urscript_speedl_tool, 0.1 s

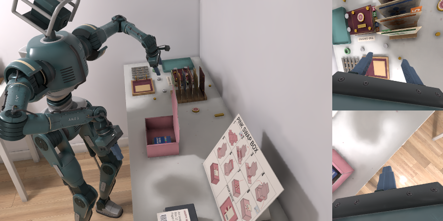R -238 866 956, 32 94 -15, -44 1 -90, 0. L -84 817 1645, 21 92 33, -16 37 -92, 72. Base. Camera 1027, -3 56 83, 100 6 0

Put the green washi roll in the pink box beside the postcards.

speedl(in_tool([0.000, 0.000, 0.000, 0.00, 0.00, 0.00]), a=5) # right
rq_move(255) # right
speedl(in_tool([-0.081, -0.236, 0.074, -0.15, -0.16, -0.31]), a=5) # left
rq_move(87) # left
set_base([0.000, 0.000, 0.00])
